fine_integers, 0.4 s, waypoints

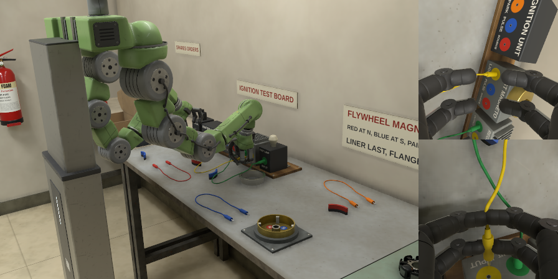R 552 58 42, 0 38 -93, -1 93 38, 0, tips 17 -5 129, 18 3 129, -18 10 128, -18 -11 128. L 494 288 150, 64 14 -76, 71 25 65, 24, tips 18 20 131, 18 -20 131, -18 -20 131, -18 20 131. Base. Camera -391 -1337 673, 48 82 -30, 85 -52 -5
55203,5771,4248,93,-30793,-6025,0,1719,-548,12872,1842,331,12855,-1842,986,12801,-1842,-1080,12795,49414,28818,14990,15184,20807,7194,2421,1825,2016,13063,1842,-2004,13069,-1842,-1998,13055,-1842,2037,13066,0,0,0

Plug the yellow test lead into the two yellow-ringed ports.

55597,5681,4341,99,-30768,-5989,0,1828,1759,10755,1842,-2909,9355,-1842,-2339,9691,-1842,2300,9684,49399,28818,14990,15178,20815,7189,2417,1826,1983,13052,1842,-2012,13099,-1842,-1964,13063,-1842,2081,13069,-32,2,8
